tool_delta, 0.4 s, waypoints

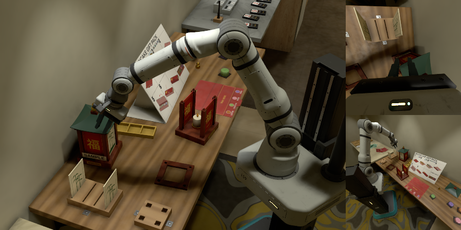R -243 995 1173, -40 91 4, -83 -38 40, 22. Base. Camera 1242, 0 62 78, 100 -1 0

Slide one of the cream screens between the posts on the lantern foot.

R609512590543485495500 B500500500
